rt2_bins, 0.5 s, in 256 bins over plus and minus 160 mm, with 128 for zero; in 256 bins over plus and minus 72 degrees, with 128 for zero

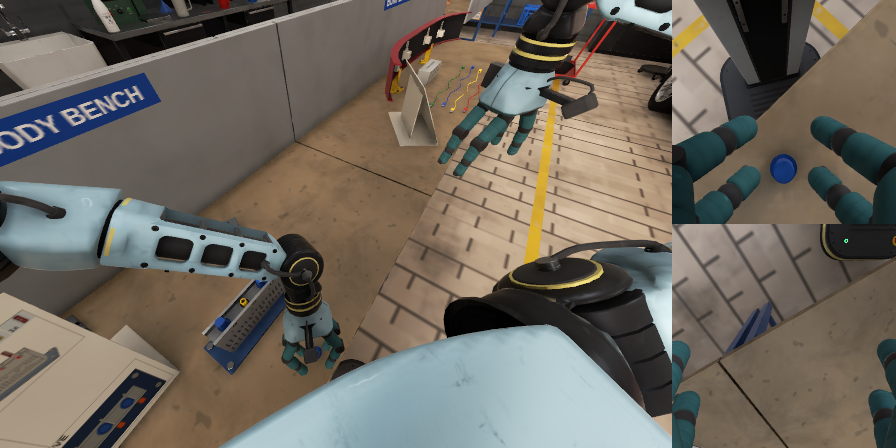R 314 -420 328, 0 0 -100, 0 100 0, 112, tips 19 -66 131, 19 66 131, -19 66 131, -19 -66 131. L 193 -27 70, -45 12 -88, 26 97 1, 32, tips 19 24 131, 19 -24 131, -19 -24 131, -19 24 131. Base. Camera 120 -36 568, 55 -27 -79, -45 -90 0

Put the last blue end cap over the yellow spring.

0 128 128 128 128 128 128 0 128 128 128 128 128 128 128 128 128 128 128 128 128 128 125 128 128 128 182 128 128 128 128 128 128 128 128 128 128 128 128 128 128 128
